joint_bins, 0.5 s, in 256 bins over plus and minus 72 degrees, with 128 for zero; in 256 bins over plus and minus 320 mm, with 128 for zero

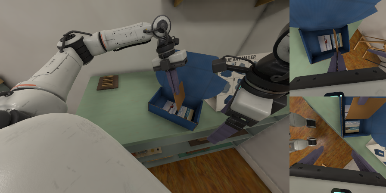R joints 101 18 -80 101 -85 101 -3, 427 -31 176, 14 -1 -99, 99 -7 14, 120. L joints 100 49 -86 94 -67 81 54, 495 158 174, 5 -42 -91, 12 -90 42, 3. Torso joints 304. Base. Head 39 42. Camera 134 53 459, 57 46 -68, 63 -78 0

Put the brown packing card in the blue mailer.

128 128 128 128 128 128 128 238 118 130 125 132 121 118 126 0 128 128 128 128 128 128
